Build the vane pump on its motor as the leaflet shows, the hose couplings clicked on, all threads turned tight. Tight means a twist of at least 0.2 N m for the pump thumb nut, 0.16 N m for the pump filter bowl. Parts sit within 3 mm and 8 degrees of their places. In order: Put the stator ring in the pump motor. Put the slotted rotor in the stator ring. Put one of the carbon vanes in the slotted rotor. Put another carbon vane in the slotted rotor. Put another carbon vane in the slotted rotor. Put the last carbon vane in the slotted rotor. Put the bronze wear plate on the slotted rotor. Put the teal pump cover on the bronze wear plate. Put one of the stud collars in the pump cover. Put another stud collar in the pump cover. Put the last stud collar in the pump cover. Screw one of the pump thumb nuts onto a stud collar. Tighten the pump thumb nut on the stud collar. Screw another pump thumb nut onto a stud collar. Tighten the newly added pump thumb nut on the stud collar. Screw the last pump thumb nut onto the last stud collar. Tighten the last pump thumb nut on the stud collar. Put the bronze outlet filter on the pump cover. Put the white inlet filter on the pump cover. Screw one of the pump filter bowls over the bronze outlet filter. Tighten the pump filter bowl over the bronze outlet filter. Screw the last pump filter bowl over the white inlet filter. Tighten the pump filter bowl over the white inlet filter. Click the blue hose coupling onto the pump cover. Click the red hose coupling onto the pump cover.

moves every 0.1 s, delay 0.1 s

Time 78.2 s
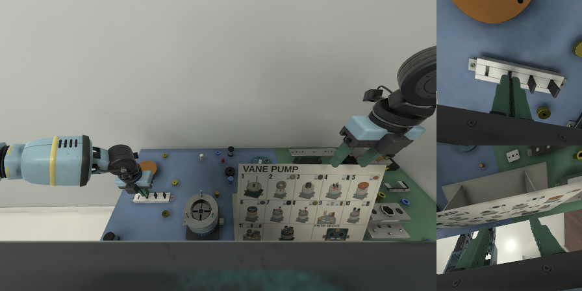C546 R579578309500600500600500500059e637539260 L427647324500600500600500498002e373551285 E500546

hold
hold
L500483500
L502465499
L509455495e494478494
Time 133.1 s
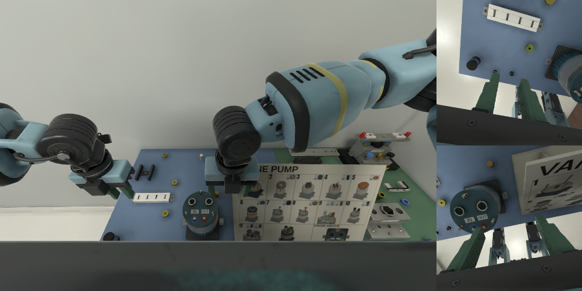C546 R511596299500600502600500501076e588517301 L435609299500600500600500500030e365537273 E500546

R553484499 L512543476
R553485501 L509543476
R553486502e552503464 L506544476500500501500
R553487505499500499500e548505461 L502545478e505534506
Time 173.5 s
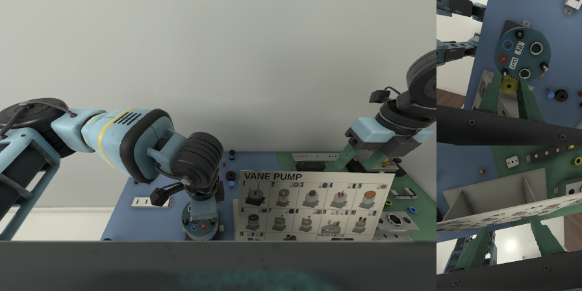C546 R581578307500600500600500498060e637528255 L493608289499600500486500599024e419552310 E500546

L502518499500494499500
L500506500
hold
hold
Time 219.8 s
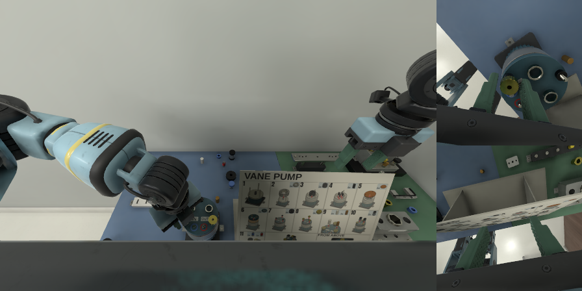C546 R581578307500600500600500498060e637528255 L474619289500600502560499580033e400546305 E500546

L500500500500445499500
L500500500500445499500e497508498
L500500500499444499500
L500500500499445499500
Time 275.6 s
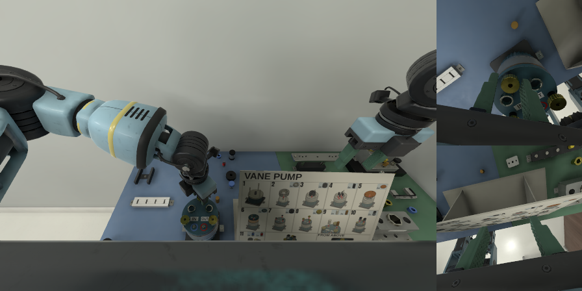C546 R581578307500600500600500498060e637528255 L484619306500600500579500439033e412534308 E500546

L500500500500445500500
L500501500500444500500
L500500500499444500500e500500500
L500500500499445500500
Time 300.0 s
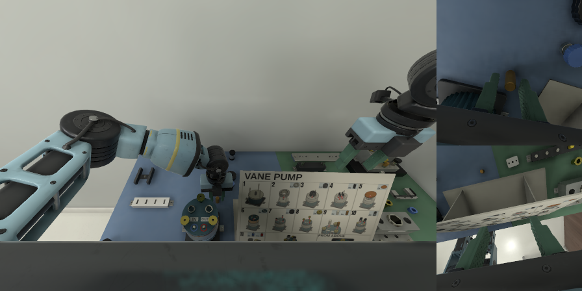C546 R581578307500600500600500498060e637528255 L498650319500599488600500503029e431558311 E500546

hold
hold
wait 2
L500484500
L500467500500499500500
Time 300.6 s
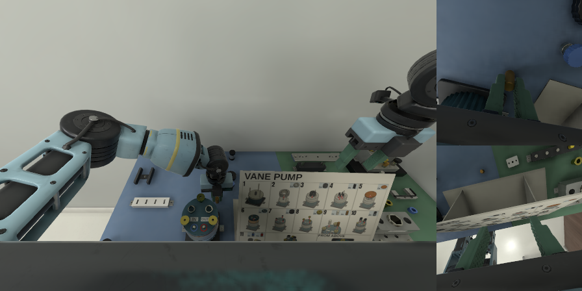C546 R581578307500600500600500498060e637528255 L497650319500599488600500503014e430556311 E500546

L499455500500498500500e490469501
L496451498500498500500e488467500
L493448498500498500500e484467498
L489450496499498500500e481469496
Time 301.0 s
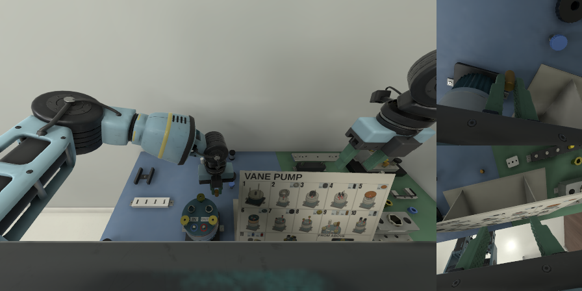C546 R581578307500600500600500498060e637528255 L496630319501599489600500506014e425542311 E500546

L486451493499498500500e479469494
L483453489499498500500
L482459480500497500500
L484468471500497500500
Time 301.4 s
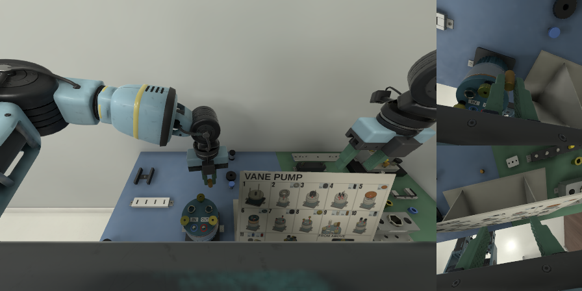C546 R581578307500600500600500498060e637528254 L490609315502599489600500509014e414529307 E500546

L497488463499498500500
L511509461499498501500
L514525473499498501500e519507506
L509529488
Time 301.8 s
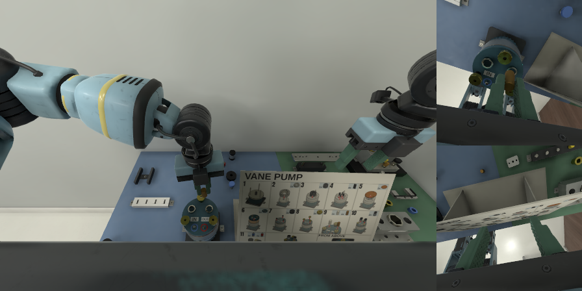C546 R581578307500600500600500498060e638528255 L490606300501599489599500513014e416528308 E500546

L503519496
hold
L500500500
hold
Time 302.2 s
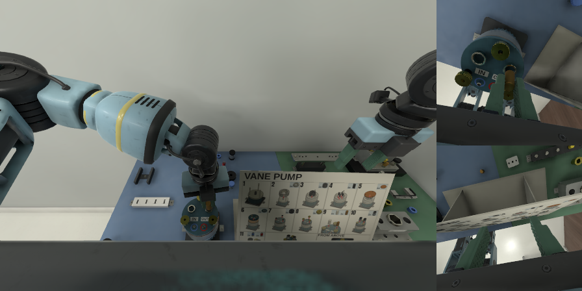C546 R581578307500600500600500498060e638528255 L491613298502599488599500514014e418531309 E500546

hold
hold
L499501501
hold
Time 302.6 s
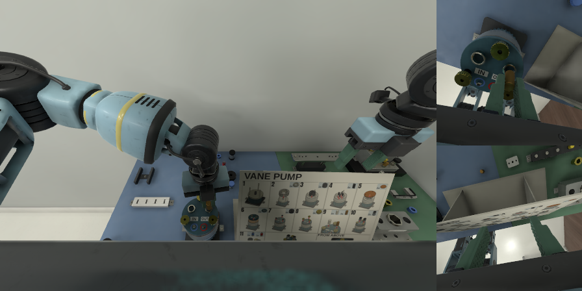C546 R581578307500600500600500498060e637528255 L491613298502599488599500514014e418531309 E500546

L499502501
L500504501
L500506500
L500506500
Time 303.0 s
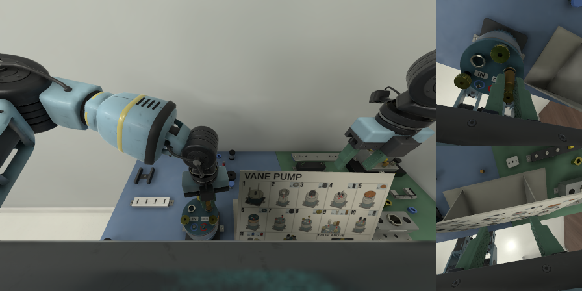C546 R581578307500600500600500498060e637528255 L491615299502599488599500514014e418532309 E500546

L500505500
L500505500
L500504500
hold
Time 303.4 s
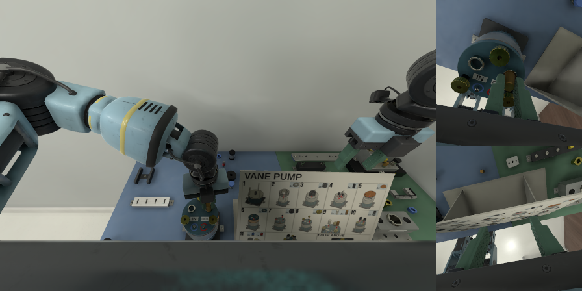C546 R581578307500600500600500498060e637528255 L491617299502599488599500514014e418533309 E500546

hold
L500500500500500500510
L500500500500500500508
hold
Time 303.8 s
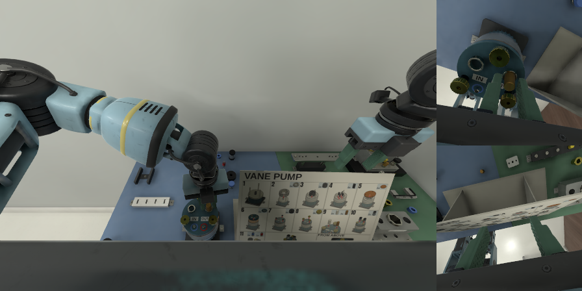C546 R581578307500600500600500498060e637528255 L491617299502599488599500514022e418533309 E500546

L500490503
L499476508501500500500
L496477523503501500500
L492491542504502501508e495495498
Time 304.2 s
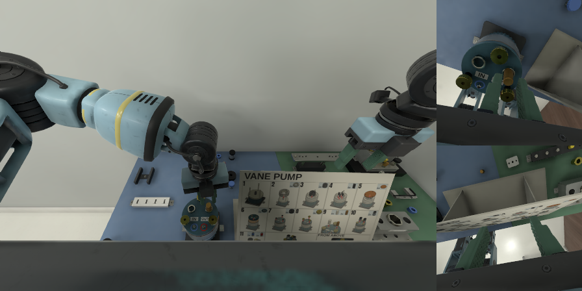C546 R581578307500600500600500498060e637528255 L490610304502600490599500513022e416530308 E500546

L491502553504503501500e498502501
L491508555504503500500e500508502
L491512554504503500500e502511503
L490513553505503501500
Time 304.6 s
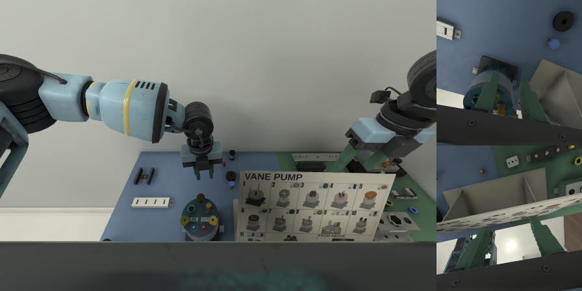C546 R581578307500600500600500498060e638528254 L487613327501600496600500509030e416532308 E500546

L491517552505503501500
L492518552505503500500
L491521551505503500500
L491524550505503500500
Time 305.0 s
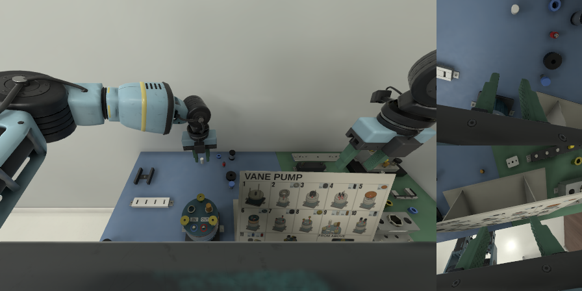C546 R581578307500600500600500498060e637528254 L483620349500600502600500504030e420540310 E500546

L493530546505503500500
L494536541505503500500
L496539529505502500500
L498539515504501500500
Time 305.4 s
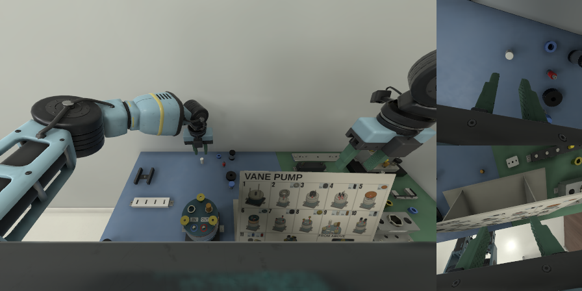C546 R581578307500600500600500498060e637528254 L480635366500600508600500500030e428553311 E500546

L499527506
L501511501
hold
L500501499
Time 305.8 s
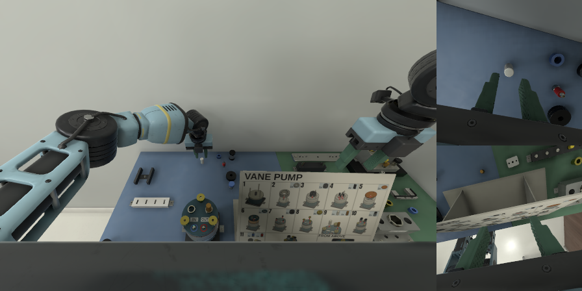C546 R581578307500600500600500498060e638528254 L480641368500600510600500499030e430557311 E500546

hold
hold
L499506504
L499512507
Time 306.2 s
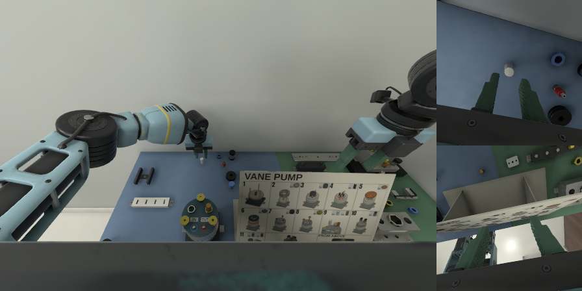C546 R581578307500600500600500498060e638528254 L480643369500599510600500499030e431558311 E500546

L500517505
L500518502
L499514500
L500507500
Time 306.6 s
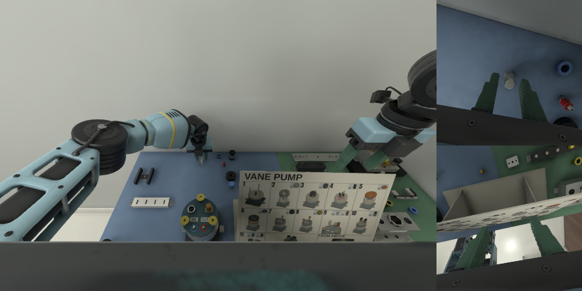C546 R581578307500600500600500498060e637528254 L480650370501600510600500499030e434564310 E500546

hold
L500501500
L500500500500500501481
hold
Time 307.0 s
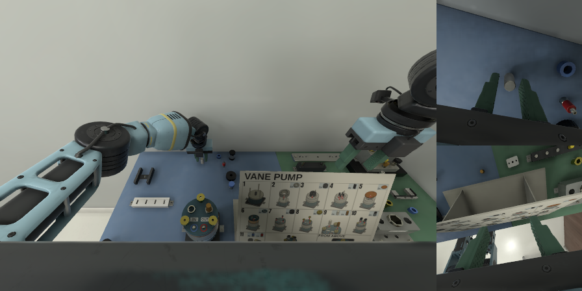C546 R581578307500600500600500498060e638528254 L480650370500600510600500499029e435564310 E500546

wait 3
L500500500500500500496
hold
hold
L500485500
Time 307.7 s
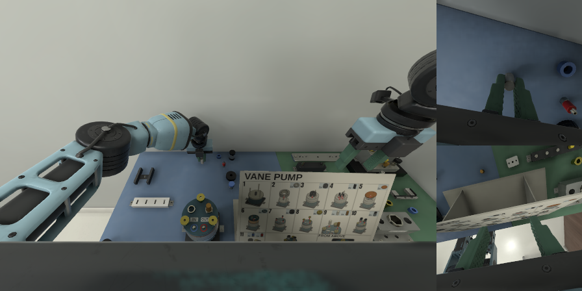C546 R581578307500600500600500498060e638528254 L480650370500600510600500499014e435564310 E500546

L500470497e487475504
L500460488e478465503
L500460477e473465501
L500460470500500499500e471465498
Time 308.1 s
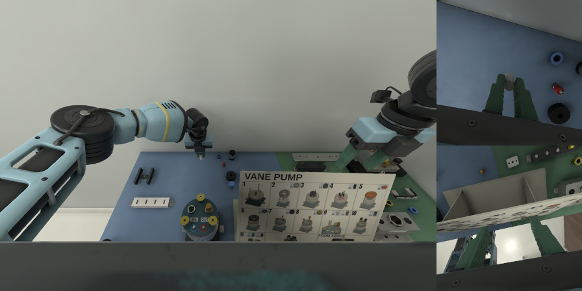C546 R581578307500600500600500498060e637528254 L480635365500599511600501499014e426551311 E500546

L500464465
L500467462
L500471459
L500472457
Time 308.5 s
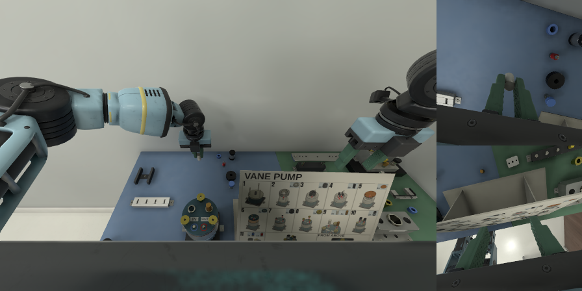C546 R581578307500600500600500498060e637528255 L479620349500599511600500499014e415538309 E500546

L499473457499501500500
L499475456
L500477455e488478491
L500478454e491478492
